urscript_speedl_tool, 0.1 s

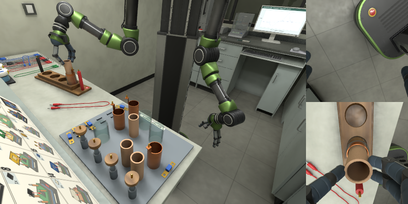R -453 313 824, 2 100 1, 43 -2 90, 32, tips 0 -24 145, 12 24 147, -12 25 147. L 366 663 663, -5 99 14, -42 -15 90, 126, tips 0 75 145, 12 -74 147, -12 -74 147. Base. Camera 1337, 3 56 83, 100 -6 0

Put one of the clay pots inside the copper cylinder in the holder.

speedl(in_tool([0.004, -0.001, 0.113, 0.00, 0.00, 0.00]), a=5) # right
rq_move(221) # right
set_thumb([0.000, 0.000, 0.000]) # right
set_index([0.000, 0.000, 0.000]) # right
set_middle([0.000, 0.000, 0.000]) # right
speedl(in_tool([0.000, 0.000, 0.000, 0.00, 0.00, 0.00]), a=5) # left
rq_move(0) # left
set_thumb([0.000, 0.000, 0.000]) # left
set_index([0.000, 0.000, 0.000]) # left
set_middle([0.000, 0.000, 0.000]) # left
set_base([0.000, 0.000, 0.00])
